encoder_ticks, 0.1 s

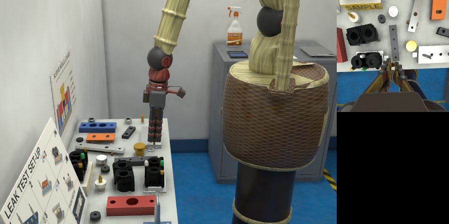R joints -46 17 43 101 -6 16 30, 371 342 970, 7 3 -100, 38 -93 0, 10. Torso joints 399. Camera -85 1485 1611, 30 -86 -41, -94 -33 0
1523,2237,2533,3195,1977,2228,2389,10,399

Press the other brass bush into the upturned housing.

1472,2227,2525,3192,1962,2256,2453,0,399
